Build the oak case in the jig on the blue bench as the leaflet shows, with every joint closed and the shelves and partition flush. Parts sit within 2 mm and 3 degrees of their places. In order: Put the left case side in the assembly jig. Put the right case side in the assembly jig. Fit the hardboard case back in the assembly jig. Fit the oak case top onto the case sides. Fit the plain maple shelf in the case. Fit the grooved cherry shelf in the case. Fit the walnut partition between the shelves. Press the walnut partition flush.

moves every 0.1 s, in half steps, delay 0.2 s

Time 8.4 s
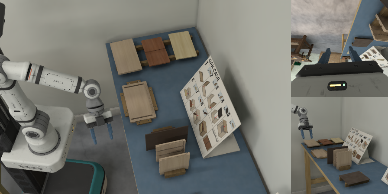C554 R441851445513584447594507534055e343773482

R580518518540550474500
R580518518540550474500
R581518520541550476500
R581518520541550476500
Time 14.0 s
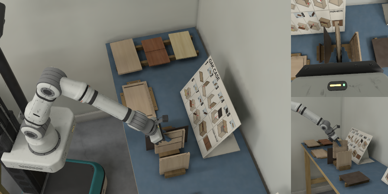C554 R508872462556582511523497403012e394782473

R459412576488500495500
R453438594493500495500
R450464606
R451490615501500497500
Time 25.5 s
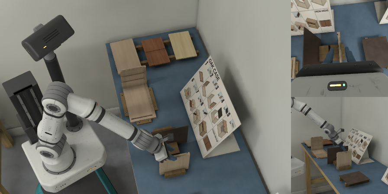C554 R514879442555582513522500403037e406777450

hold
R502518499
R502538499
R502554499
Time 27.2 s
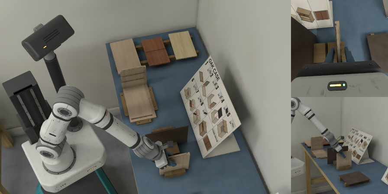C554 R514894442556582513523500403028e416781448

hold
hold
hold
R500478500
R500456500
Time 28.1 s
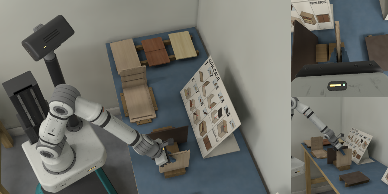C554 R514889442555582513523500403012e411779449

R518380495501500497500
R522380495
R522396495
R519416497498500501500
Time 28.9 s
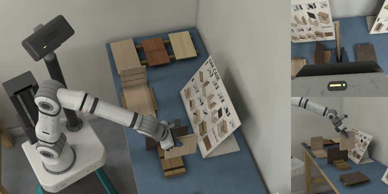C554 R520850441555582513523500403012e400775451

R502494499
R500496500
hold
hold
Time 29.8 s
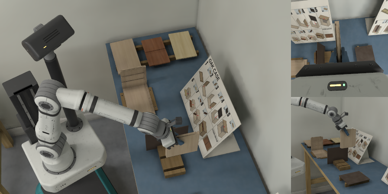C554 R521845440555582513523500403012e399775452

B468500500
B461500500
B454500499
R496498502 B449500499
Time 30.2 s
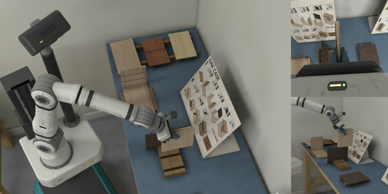C554 R516845449555582513522500403012e394775460

B446500498
B442500498
B439500498
B438501497
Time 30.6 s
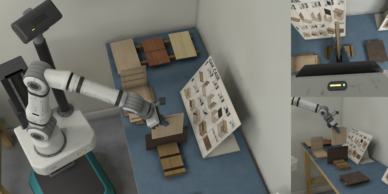C554 R505845466555582513522500403012e383775476

B439501497
B439501497
B441501496
B444501496
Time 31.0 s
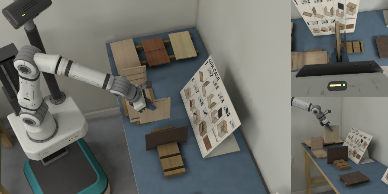C554 R491845486555582513522500402012e370775497

B448501496
B452501497
B458502498
B465502499
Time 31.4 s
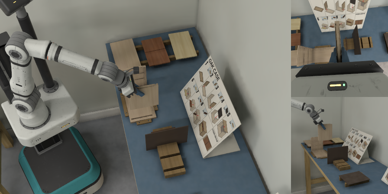C554 R479845505556582513522500402012e357775516

B472502501
B479502503
B486502503
hold
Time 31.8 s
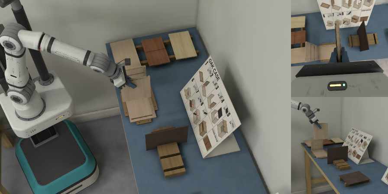C554 R470845516556582512521500402012e349775528

hold
hold
hold
R500502500 B500500500
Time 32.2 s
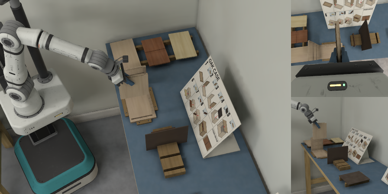C554 R468845519556582512521500402012e347775531

R504522500
R510548501502498499500
R520582503
R523608501502498499500
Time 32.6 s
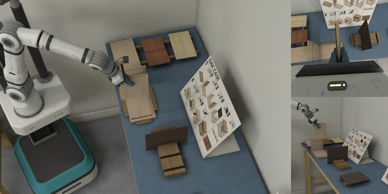C554 R469847519556582512521500402012e348776531

R524624503499498498500
R522624502
R516612500
R511594499
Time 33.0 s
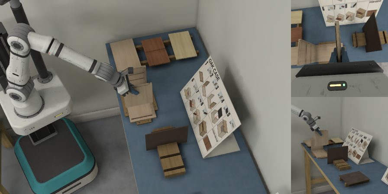C554 R473864519556582514522501402012e358779529

R504566500498500501500
R501544502
R501524502
R500516500
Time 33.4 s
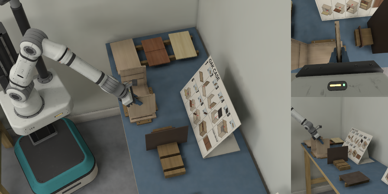C554 R476887519556582513522500403012e369784527

hold
hold
hold
hold
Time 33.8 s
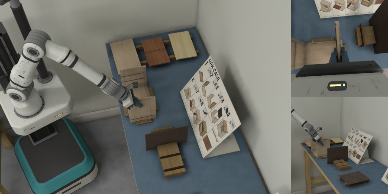C554 R476891519556582513522500403012e371785527

R499502503
R498506505
R498508505
R499506503
R498506501
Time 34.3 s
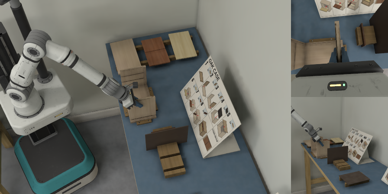C554 R476892520556582513522500403012e371785527

R498506501
hold
R500502500
hold
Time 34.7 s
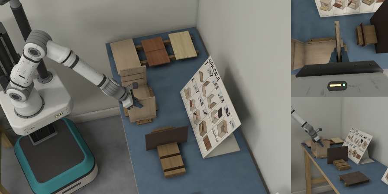C554 R476893520556582513522500403012e372786527

hold
R500508500501500502500
R502512499
R502518499502500504500
R503520501
R503520501
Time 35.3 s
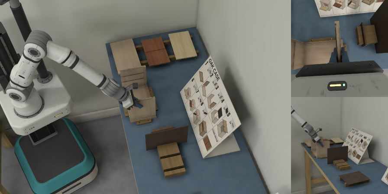C554 R476893520556582513522500403012e372786527

R501512502
hold
hold
R501504502
R500498500500500500522
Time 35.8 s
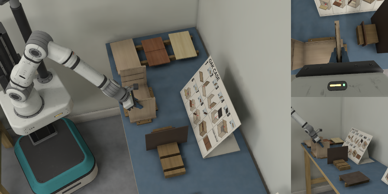C554 R476895520555582513522501403012e373786526

hold
hold
R498498501
hold
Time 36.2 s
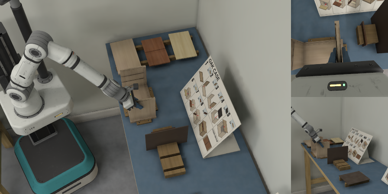C554 R476894520555582513522500403021e373786527

hold
hold
hold
R500478500
R500456500
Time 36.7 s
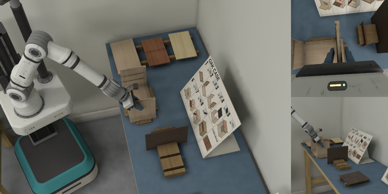C554 R476894520555582513522501403034e373786527

R500440500
R501436497500498500494
R507434483
R511436462
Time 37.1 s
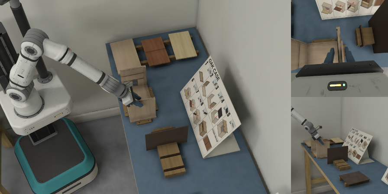C554 R476886520555582513522501403034e369784527

R520444432
R532454408
R539472391
R543490386
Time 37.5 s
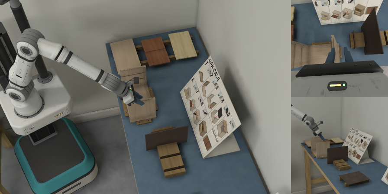C554 R479873510555582514523501403028e366782526

R549508388
R552522395
R551534413
R546536437
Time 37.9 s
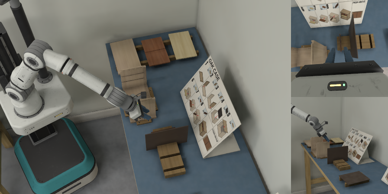C554 R486871490555582514523501403028e374789516

R534530461
R524520478
R514512488
R507508492
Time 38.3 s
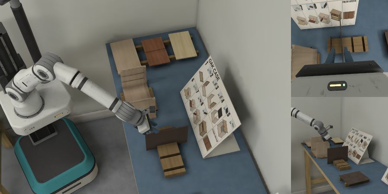C554 R495878476555582514524501403028e384799507

R503504496
hold
hold
hold
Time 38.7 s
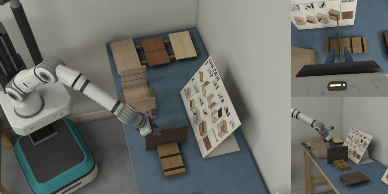C554 R498880474555582514523501403028e386801505

R514510504
R524522507500502500500
R533536510
R533538510
R530540509
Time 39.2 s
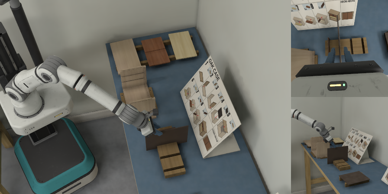C554 R500882475555582514523501403028e388803505

R529538507
R523532506
R518522504
R511514503
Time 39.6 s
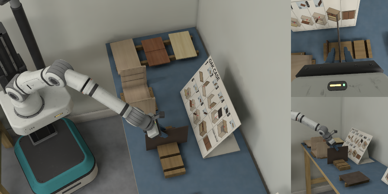C554 R506890477555582513523501403028e394809505

R508508502
hold
hold
hold
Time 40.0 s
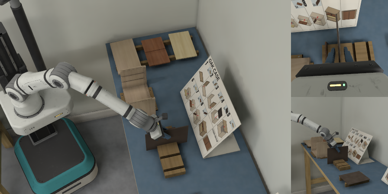C554 R509894477555582513522501403028e397812504

R498500501500500500472
hold
hold
hold
hold
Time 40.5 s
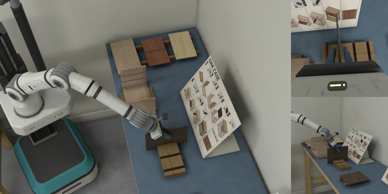C554 R509894477555582513522501403021e397812504

hold
hold
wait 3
R500480500
R500458500
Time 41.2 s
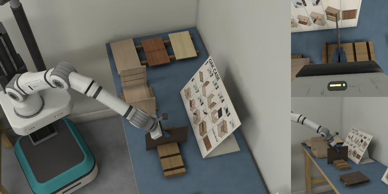C554 R509894477555582513522501403004e397812504

R498438505500502500500
R497428511501506502500
R493416524500516504500
R488404536499526507500
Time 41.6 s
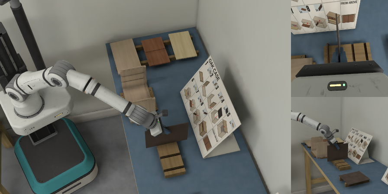C554 R509886478555582513521500402004e395810505

R481400553498536508500
R480404565499544510500
R477414576499550510500
R476420581499552510500
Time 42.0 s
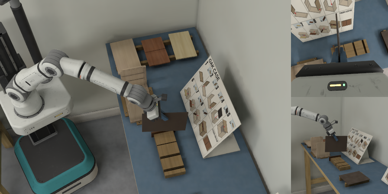C554 R506867486552585501502500400004e390801513

R470430589499556507500
R469436594500560504500
R466448598498564501500
R465458600497564499500
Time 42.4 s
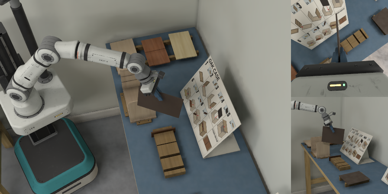C554 R501852503544588482464498407004e384794526

R463472604498566496500
R464480606497566495500
R462496607497566495500
R464512601497564495500
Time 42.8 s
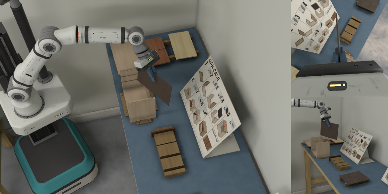C554 R494844523532587462427497432004e382792539

R469528582497552495500
R477534562495540496500
R485532540498526496500
R491526525499516498500
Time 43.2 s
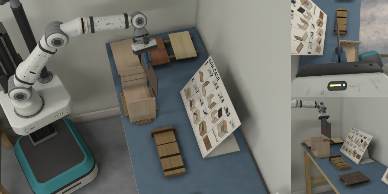C554 R488846542517584449406499466004e386796550

R495516512500508500500
R497510506500504500500
R497504504500502500500
hold
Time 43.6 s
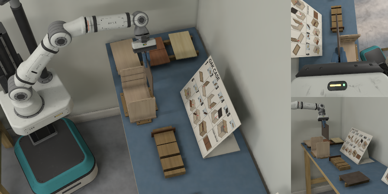C554 R486851547512584447403499476004e388798554

hold
R500500500
hold
R500504500
R500510500
R500512500
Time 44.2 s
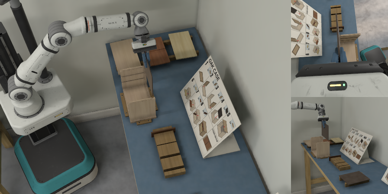C554 R486851547512584447403500477004e388798554

R500510500
R502508499
R502508499
R501506497
